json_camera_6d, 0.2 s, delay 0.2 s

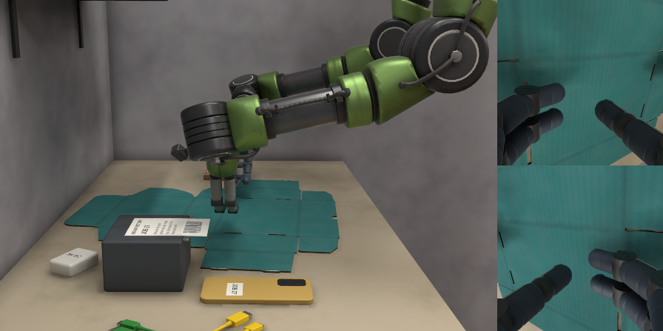R -18 19 1253, -5 93 -35, 7 35 93, 14, tips 0 -16 145, 12 15 147, -12 15 146. L -34 54 1074, 7 69 72, 10 -73 68, 24, tips 0 21 145, 12 -21 146, -12 -21 146. Base. Camera 363, 0 -97 -23
{"right": {"position": [-0.018, 0.019, 1.253], "rotation": [-0.996, -0.020, 0.083, 0.071, 0.354, 0.932], "gripper": 0.014, "thumb": [0.000, -0.016, 0.145], "index": [0.012, 0.015, 0.147], "middle": [-0.012, 0.015, 0.146]}, "left": {"position": [-0.034, 0.054, 1.074], "rotation": [-0.993, -0.029, 0.119, 0.103, -0.726, 0.680], "gripper": 0.024, "thumb": [0.000, 0.021, 0.145], "index": [0.012, -0.021, 0.146], "middle": [-0.012, -0.021, 0.146]}, "base": [0.000, 0.000, 0.000]}

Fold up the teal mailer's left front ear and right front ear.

{"right": {"position": [0.089, 0.008, 1.298], "rotation": [-0.996, -0.020, 0.085, 0.077, 0.263, 0.962], "gripper": 0.014, "thumb": [0.000, -0.015, 0.146], "index": [0.012, 0.015, 0.147], "middle": [-0.012, 0.015, 0.146]}, "left": {"position": [0.057, 0.076, 1.002], "rotation": [-0.994, -0.029, 0.108, 0.100, -0.657, 0.747], "gripper": 0.011, "thumb": [0.000, 0.013, 0.144], "index": [0.012, -0.014, 0.145], "middle": [-0.012, -0.014, 0.145]}, "base": [0.000, 0.000, 0.000]}
